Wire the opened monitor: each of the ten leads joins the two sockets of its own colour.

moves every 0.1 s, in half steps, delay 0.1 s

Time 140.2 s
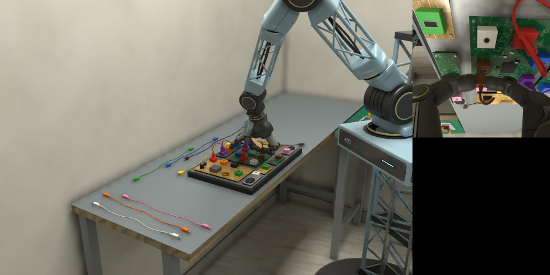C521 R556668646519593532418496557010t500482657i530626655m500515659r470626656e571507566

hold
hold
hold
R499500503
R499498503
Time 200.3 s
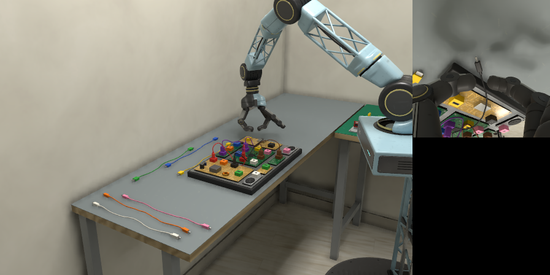C521 R557668717509598484598494521014t500480658i530624657m500518660r470624657e583522648

R490418501516422505500t500499500i500500499m500499500r500501500
R488432502515416507500t500502498i500499500m500495498r500499501
R487452500513416508500t500509496i500496504m500486493r500495504
R489474504512416511500t500500501i500501500m500502502r500500499
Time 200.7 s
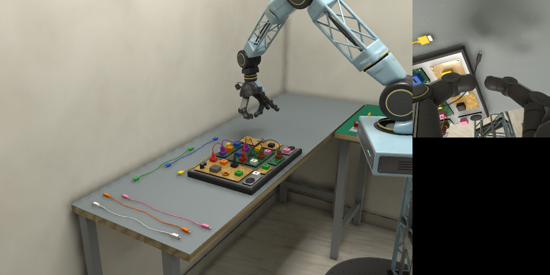C521 R555654718509600499574494567009t500482657i530623658m500514658r470623658e590512641

R490488501510416511500i500502499m500505503r500505496
R490498501509418514500r500505496
R490502501505422515500r500505496
R491510503503426516500r500504496
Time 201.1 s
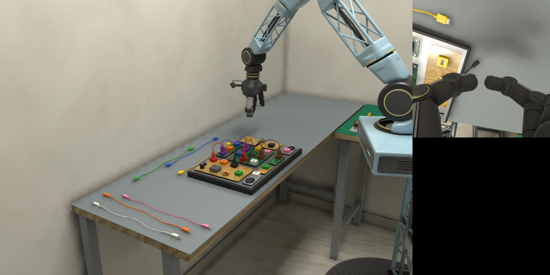C521 R552652718497600508523493597010t500482658i530625657m500515660r470622660e600504642

R491520503501430515500r500503497
R492530503498434513500
R492542503496438514500r500504496e555526587
R492552503494438513500r500504496
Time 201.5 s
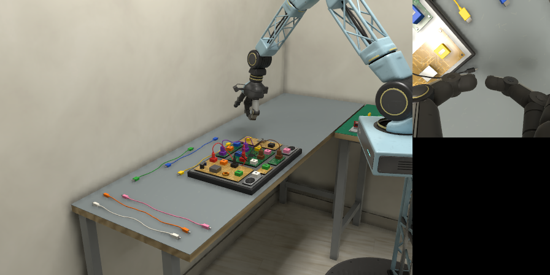C521 R550657719484599503472492596011t500481658i530625657m500516660r470622659e611504654

R493562504494438513500
R492570501491440511500
R494564500492452509500
R496546501494466506500
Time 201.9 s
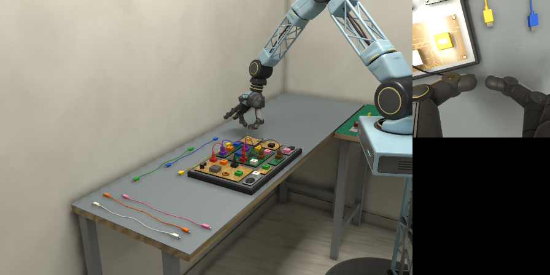C521 R548671719478597489431493572011t500481658i530625657m500516660r470622659e621517676

R498524501497482503500
hold
hold
hold
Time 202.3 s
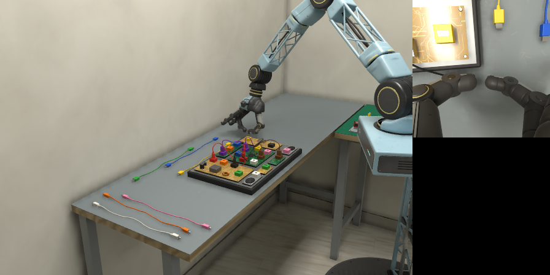C521 R547674719478596486426493566011t500481658i530625657m500516660r470622659e622520680

R500510500498502501500
R500522500
R500530500
R500532500
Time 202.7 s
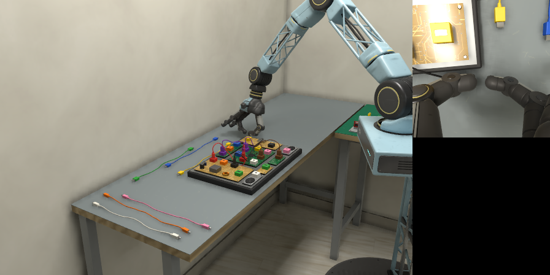C521 R547678719478596485426493567011t500481658i530625657m500516660r470622659e621523682

R503528501
R506520504
R511508509
R517508513
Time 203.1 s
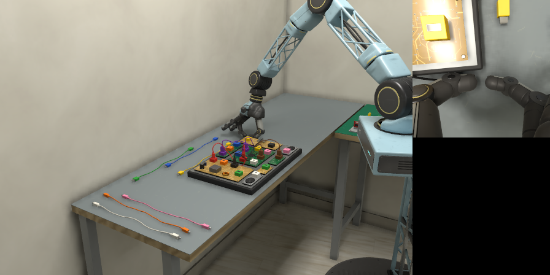C521 R548682719478596485426494567011t500482657i530625657m500516660r470622659e620525684

R520506516
R520504516
R513490514
R504474511t500496503
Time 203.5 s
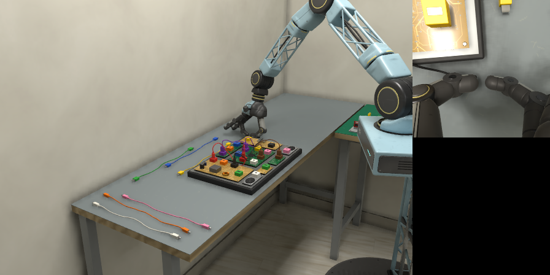C521 R551681723478596485426494567010t500483657i530625657m500516660r470622659e623525685

R498466507t500498502
R497470503t500499500
R496484501
hold
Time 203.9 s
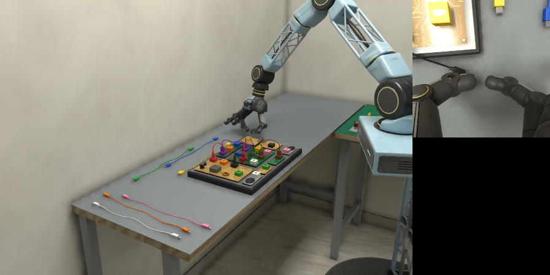C521 R551675724477596485426493567012t500481658i530625657m500516660r470622659e624522683

hold
hold
R502492499500510500500t500497500m500504500
R504482499502522499500t500493500m500507500
R504468494501540497500t500490500m500510500
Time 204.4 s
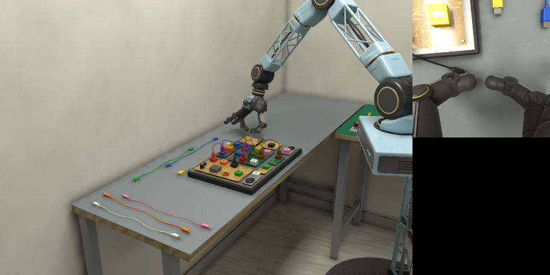C521 R551675724477596485428493569013t500480658i530625657m500517660r470622659e624521682

R506458492502556495500t500488501m500511500
R508448491502568493500t500489501m500511500
R509444490502574493500m500507500
R508446491500574494500t500496500
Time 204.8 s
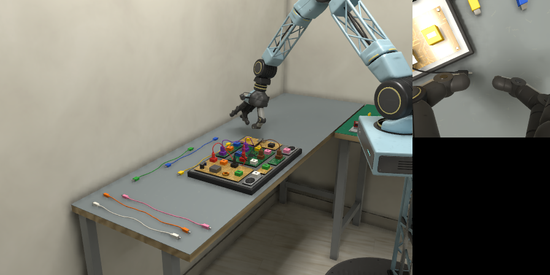C521 R552667723477597496459494591036t500469658i530625657m500529660r470622659e620511670

R506452492499570492500
R507460489499568492500
R507468489497570492500
R509478490497572492500
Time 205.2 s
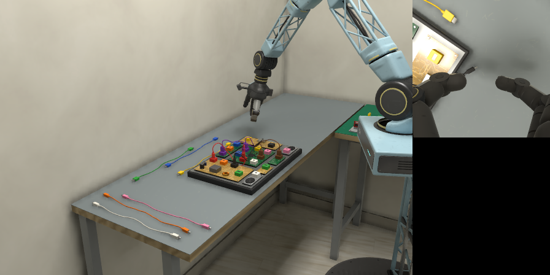C521 R554656721482598507511495599043t500465658i530625657m500532660r470622659e612503653

R508488491496576493500
R507498489496582493500
R509508489494586494500
R509518489492586494500
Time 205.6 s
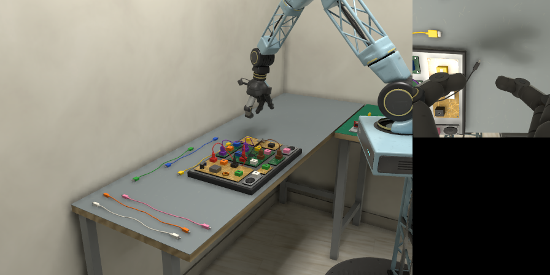C521 R556653719492599511563497578044t500465658i530625657m500532660r470622659e601502640

R509532489490586495500e440536478
R507544489490588497500e441544489
R509556489491588499500e442548497
R509564489492586501500e446552504
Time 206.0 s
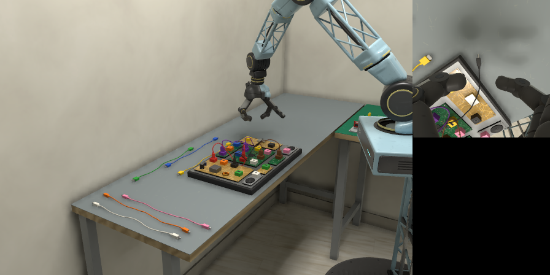C521 R558659717501600507597498524044t500465658i530625657m500532660r470622659e589510634

R508564491494574500500e455548509
R506558492494560502500e466542512
R504544494497540503500
R505530496498522501500
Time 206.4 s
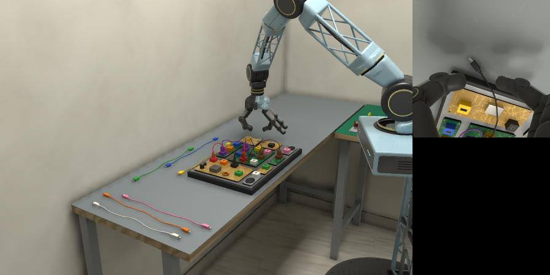C521 R560673714502600500594498465044t500465658i530625657m500532660r470622659e578521636

R502514499
R500506500500502500500
hold
hold
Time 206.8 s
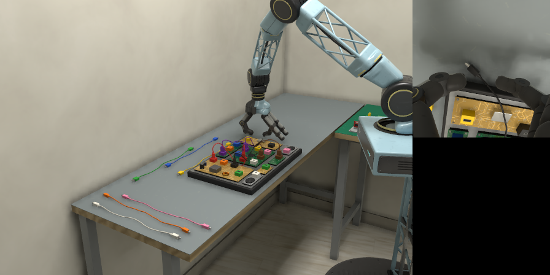C521 R560676714502600500591498459044t500465658i530625657m500532660r470622659e577523637

Rt500498500r500503497
R498500501t500501500m500496500
R496500501t500505500m500495500
R494502500t500509500m500495500r500503497
R492504501498500501500t500506500m500495500
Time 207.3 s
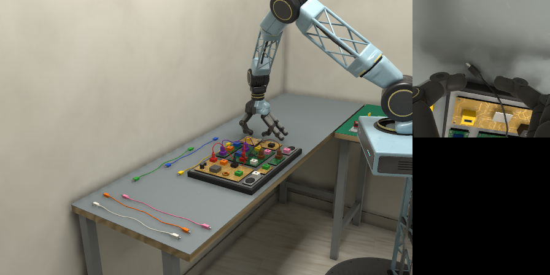C521 R560676714502600500591498459038t500467658i530625657m500529660r470621660e577523637

R492508503t500504500m500496500
R495516504t500500499m500499500
R496524501t500504497i500498501m500491496r500502498
R500528500t500499500i500499500m500499500r500504496
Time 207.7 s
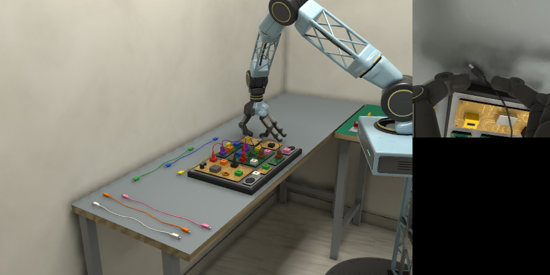C521 R558680715502600499591498459028t500472657i530624658m500524659r470620661e575526639

R504522501t500501500i500501499m500498500r500504496
R509514501t500507498i500497503m500490496r500502498
R517512500t500501502i500501499m500502501r500505496
R524512502t500500503
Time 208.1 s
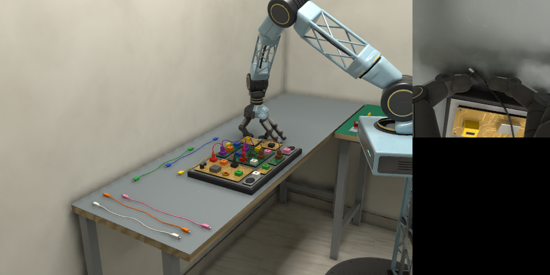C521 R559682715501600499591499460016t500477654i530622659m500517657r470619662e575526640

R527508504t500497505r500505496
R530510502t500497506r500504496
R526512502r500502498
R521512499t500497505
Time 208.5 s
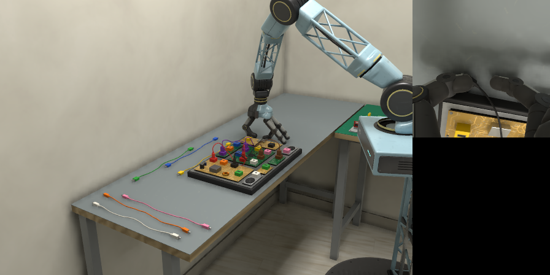C521 R563681716500600500592500460025t500475656i530624657m500523660r470624658e577525641

R512514498t500497505
Rt500497505
Rt500497505
Rt500496506
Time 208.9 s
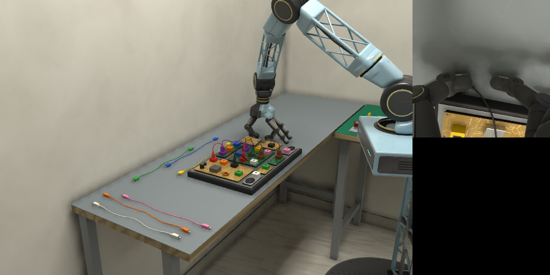C521 R565681716500600500591500459025t500475657i530624657m500524660r470624657e579524642

Rt500499503m500499500
R503512497t500500501i500499501m500497499
R503508497t500505498i500497503m500490496r500495504
R501498497t500510496i500494505m500483492r500493506
R499486498t500511496i500492506m500483491r500493506
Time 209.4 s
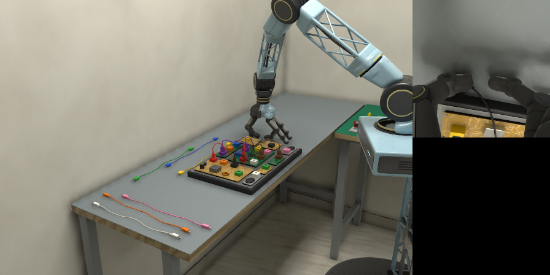C521 R565682716500600499591499459017t500477656i530623658m500518658r470622659e579524642

R494476500496496499500t500497503i500503498m500507504r500504497
R485474501488490502500t500493504
R475484502477484501500m500514507
R468494500471478502500
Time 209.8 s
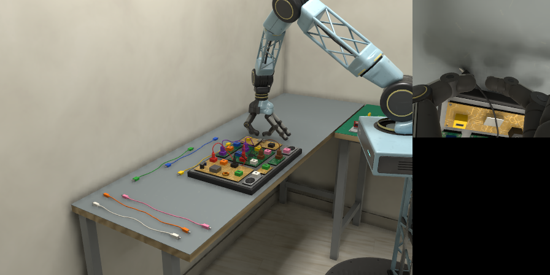C521 R563677716500600493593497464017t500478657i530624657m500519659r470624658e579523642

R471502502475480502500
R479502501482486502500
R489500499490494501500
hold
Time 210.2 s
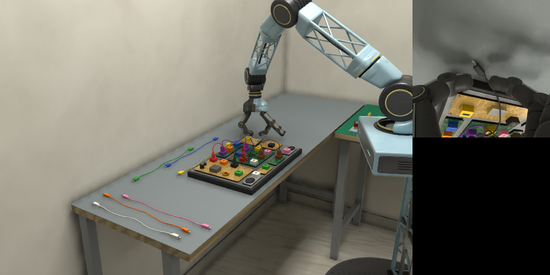C521 R558677715502597477597493477023t500475658i530624657m500522660r470624658e580529651

hold
hold
R502508499
R502514499498504501500
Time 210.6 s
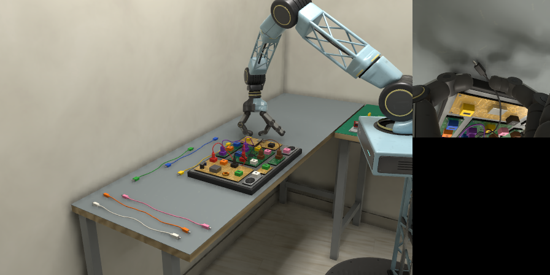C521 R558677715502597477597493476023t500475658i530624657m500522660r470624658e580529651

R501520497499506503500
R501524497501506502500
R501522497501504502500
R499518498
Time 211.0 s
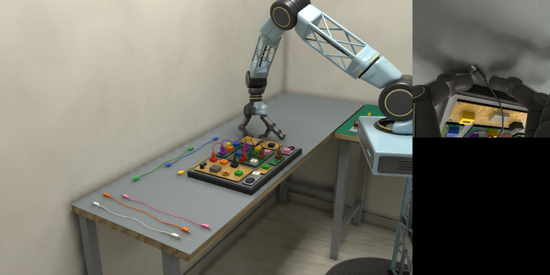C521 R558681715500597477596494473023t500475658i530624657m500522660r470624658e579531653

R500512500500502500500
R500506500
hold
R502504499
hold
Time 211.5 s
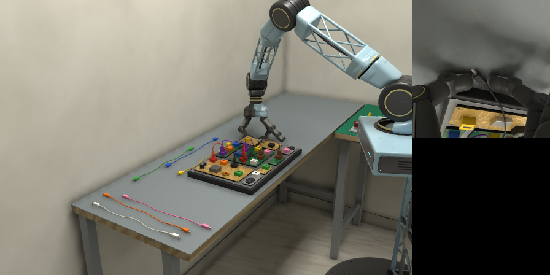C521 R558683715499597477596494472022t500476657i530624657m500522660r470624658e579532654

hold
Rt500504500m500497500
Rt500505500m500495500
R502502499
Rt500504501m500495500
Rm500495500
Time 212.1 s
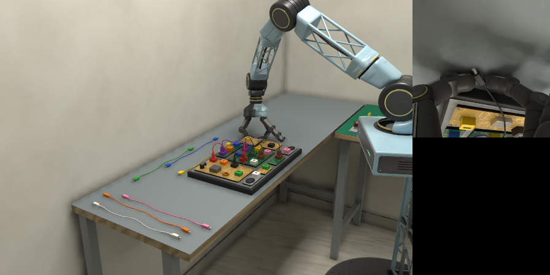C521 R558683715499597477596494472014t500480657i530624657m500517660r470624658e579532654

Rt500498500m500499499
Rt500500499i500499501m500498498r500499501
R502502499t500501498i500494505m500496497r500494505
Ri500490508r500490508
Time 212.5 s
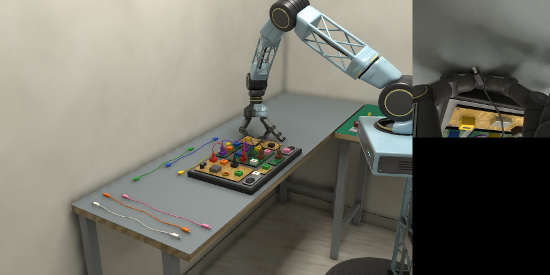C521 R558683715499597477596494472012t500480657i530623659m500515659r470623659e579532654

Rt500503499m500496499
Ri500492506r500492506
Rt500503500i500492506m500498500r500492505
Rt500503500m500497500r500492505
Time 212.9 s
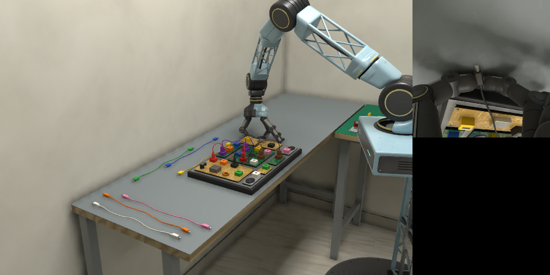C521 R558683715500597476596493472008t500481657i530617663m500513659r470612667e579532653

Ri500504497r500504497
Rm500497499r500504497
Rt500502499
R500500500r500504497
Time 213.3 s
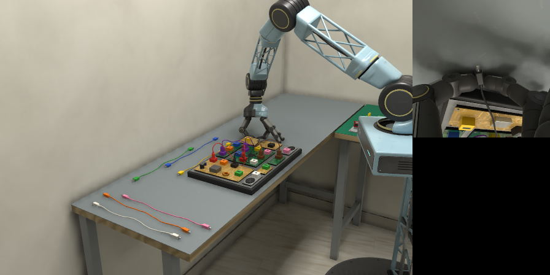C521 R558683715500597476596493472008t500482657i530621661m500513659r470612666e579532653

Ri500501499
Ri500501499r500504497
Ri500502499r500504497
hold
hold
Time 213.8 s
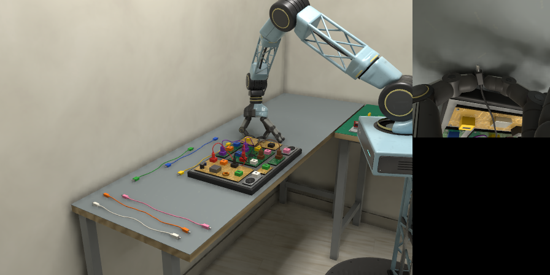C521 R558683715499597476596494472008t500482657i530621660m500513659r470618662e579532654

hold
R500492500i500504497r500508493
R498484501502498499500
R489466504506488500500
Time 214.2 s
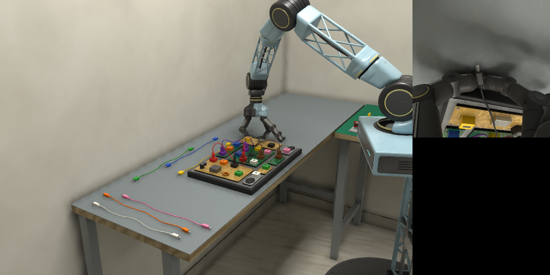C521 R558682715499597477596494472008t500482657i530624658m500513659r470622659e579532653

R477452508511478501500
R462446513520462502500
R452454514525452504500
R451472513525452506500
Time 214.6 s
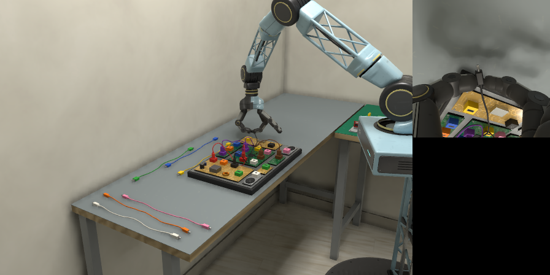C521 R552673717502599487600497492008t500482657i530625656m500513659r470626655e579526647

R462494511521460505500
R477508506514476504500
R489512499507490502500
R497508499503496501500
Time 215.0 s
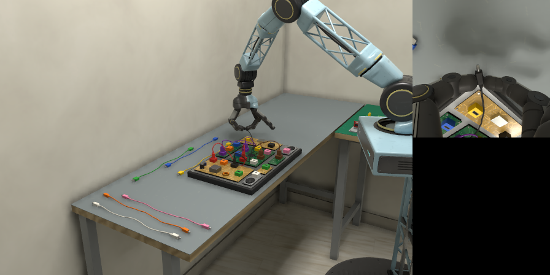C521 R545672719500600500599500516008t500482657i530625656m500513659r470626655e579523642

hold
hold
hold
R501504497
R499508498
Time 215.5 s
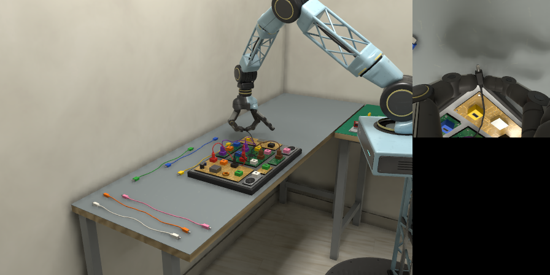C521 R545673719500600500598500518008t500482657i530625656m500513659r470626655e579523642

R499514496502502499500
R497518497504502501500
R499522496513500500500
R499522496523500499500
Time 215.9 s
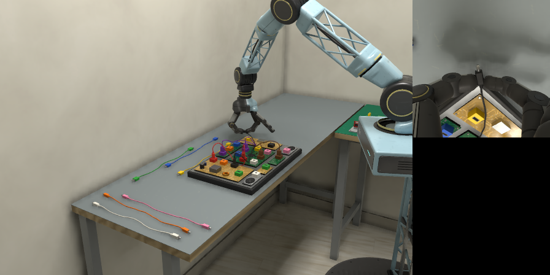C521 R545676719500600503599500517008t500482657i530625656m500513659r470626655e577525641

R498520494534502499500
R498516494542502498500
R499512496542502498500
R499510496537502498500
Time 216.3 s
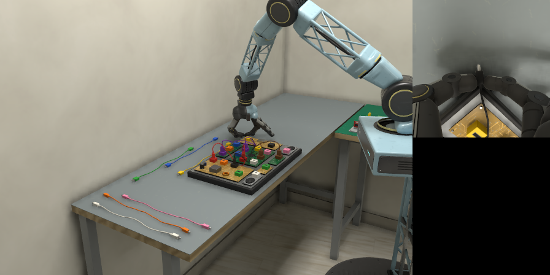C521 R545680719500597523599496516007t500482657i530625656m500513659r470626655e572525631

R499508498529502498500
R499506498521502499500
hold
hold
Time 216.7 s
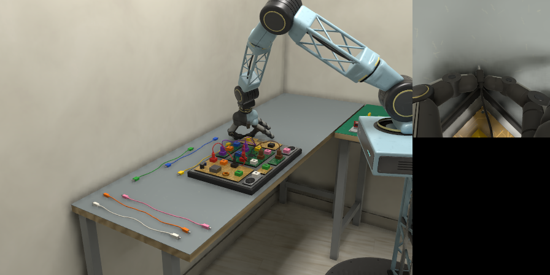C521 R545681719501590543599492513007t500482657i530625656m500513659r470626655e564530616

hold
Rt500502500i500498501m500496499r500498502
Rt500508496i500494505m500487493r500494505
R501498502502500499500t500510495i500493506m500484491r500493506
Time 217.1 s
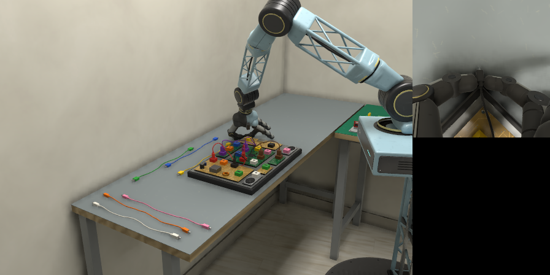C521 R544681719501590544599492513007t500482657i530625657m500513659r470626656e563531616

R499496504i500492506r500493506
R497492510498500501500t500510495i500492506m500485491r500492506
R498486518492498501500i500492506r500492506
R497478528477498500500t500510495i500492505r500492506
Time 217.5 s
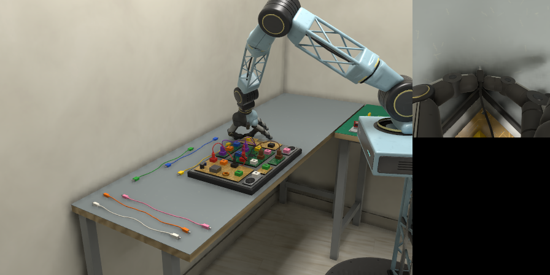C521 R544680720501590543599492513005t500484657i530615665m500512659r470616664e565530618

R497472533464498500500t500511494i500492505m500483490r500492505e543478587
R495470535454498501500i500492505r500492505e544490597
R494472532450498502500t500514492i500492505m500478486r500492505
R496476525459498504500t500516490i500492505m500475483r500492505e541504596
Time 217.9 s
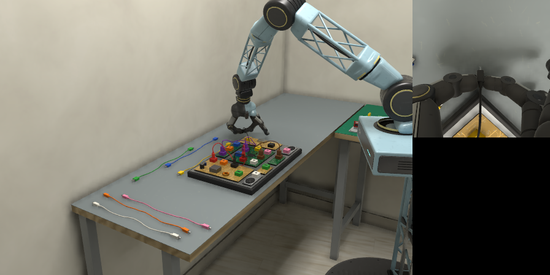C521 R543675726501598518599496516005t500484657i530606671m500512659r470607670e572528636

R498484518472498503500t500518489i500491504m500472481r500492504e533504571
R499490509484498501500i500493503m500472480r500493504
Rt500515491i500493503m500476485r500492504
Rt500512493i500492504m500481489r500491504
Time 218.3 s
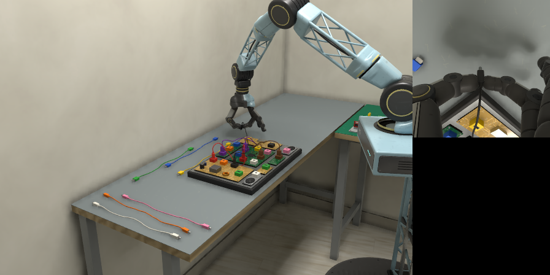C521 R542672729501600500598499517004t500484657i530596676m500512659r470598675e576529646

Rt500510495i500495502m500485492r500495502
Ri500508496r500508496
Ri500522488r500522488
Ri500522488r500521488
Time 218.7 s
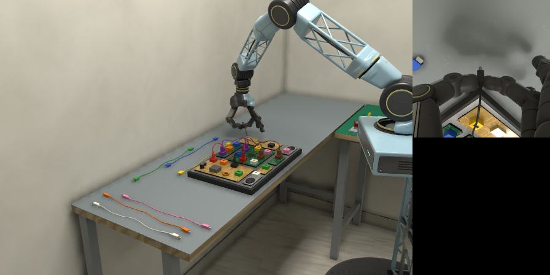C521 R542672729500600500598500518005t500484657i530595676m500512659r470596676e577529646

Ri500521487r500521486
Ri500516488r500517486
Ri500513489
Ri500508493r500507494
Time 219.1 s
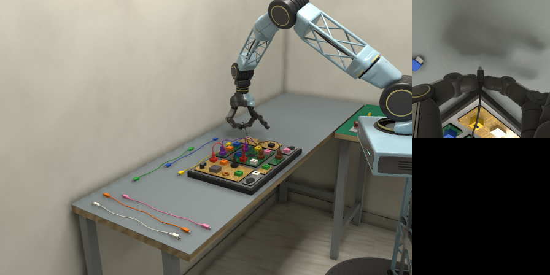C521 R542672729500600500598500518005t500484657i530618662m500512659r470620661e577529646

hold
hold
hold
R505490490497506499500
